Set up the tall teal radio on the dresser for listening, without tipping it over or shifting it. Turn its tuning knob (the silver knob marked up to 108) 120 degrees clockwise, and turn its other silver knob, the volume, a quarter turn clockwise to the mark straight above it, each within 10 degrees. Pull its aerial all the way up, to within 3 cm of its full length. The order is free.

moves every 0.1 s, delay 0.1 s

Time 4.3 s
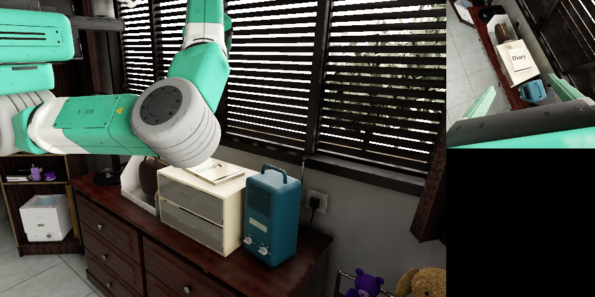C518 R489510453496578563576462552110e483524354

hold
R501500500501501500500
R503501500503503501495
R505502500506507502500
R508503500508511503496
R510505500511514504500
R512507501512515505496
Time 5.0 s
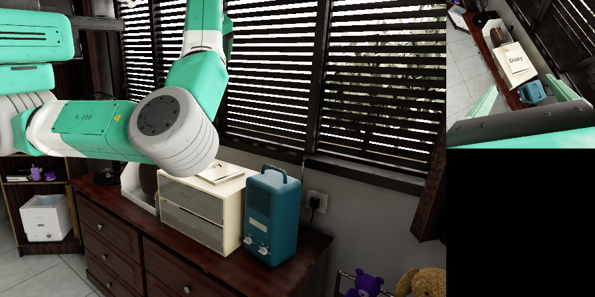C518 R491511453501572569582460540101e481530350

R512510501513516506500
R512512501512516506495
R511515501512516506500
R511517502512516506495e488530487
R510518503511514505500e489529491
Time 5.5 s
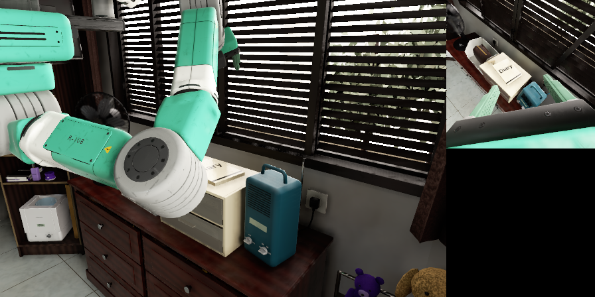C518 R497517454515557580593464508087e477544344

R508518502509512504500e489526491
R506515503508510503500e495538509
R507516502508510503494e500572548
R509525504509512505500e494599581
R511538505509515508492e478599584
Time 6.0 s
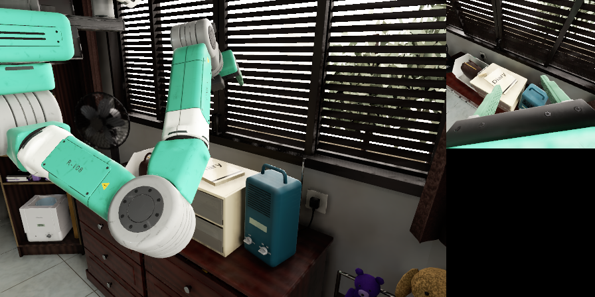C518 R501525455528546584594470485081e474572357

R511550504509517509500e460582561
R511556504508517509493e450567538
R511559504506515507500e444556525
R510560505504514506494e441548522
R509560504502513505500e440541522
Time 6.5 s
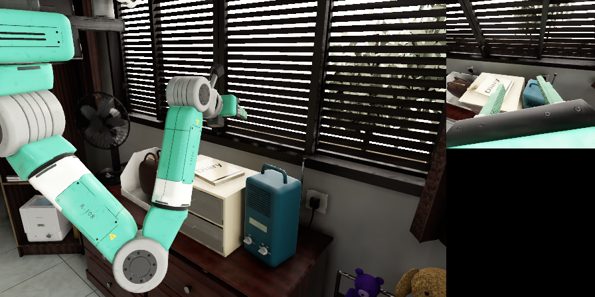C518 R507550457544538581590487457060e450605378

R508561503501512504494e440535522
R508562502499510503500e441528522
R508563502497509502494
R508563501495509501500
R508563500493508500495
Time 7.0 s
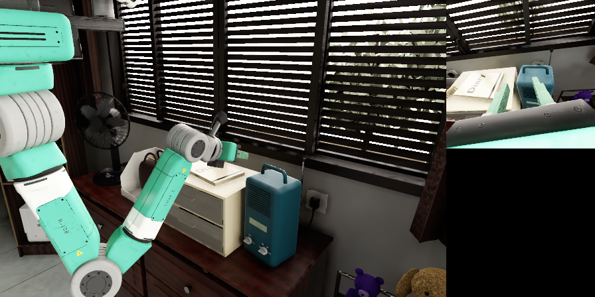C518 R511579458556541572581492442048e422618389

R508563499492508499500
R509563498491508498500
R509563497490508496500
R509562496488507495500
R510562494487507494500
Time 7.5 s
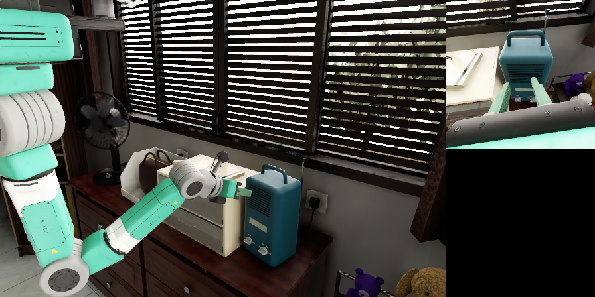C518 R515609457566547558572481433043e402620397

R511562493486508493500e477498511
R512562491484508492500e481498510
R512559491484507491500
R513554490484507490500
R512548490485506490500
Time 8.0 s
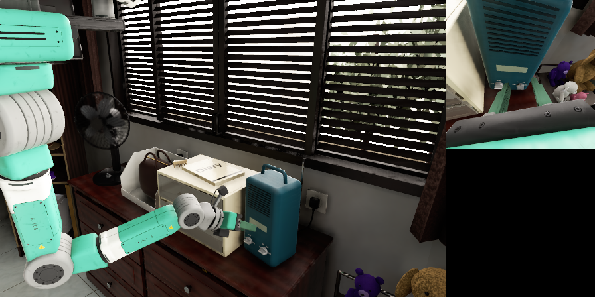C518 R521639454578550537560456433043e395619401

R508535492488504492500
R505523495492503495500
R503511497
hold
hold
